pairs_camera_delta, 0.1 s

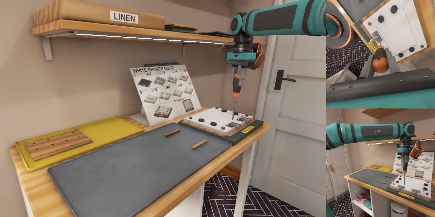R 313 -111 790, -1 95 30, -42 -28 87, 31. Base. Camera 352, 1 -95 -30

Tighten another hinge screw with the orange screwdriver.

position x=+7 y=-4 z=+6 rotation rx=+0.5 ry=-30.0 rz=-9.3 grip=-6 | base forward=+0 left=+0 turn_left=+0.0
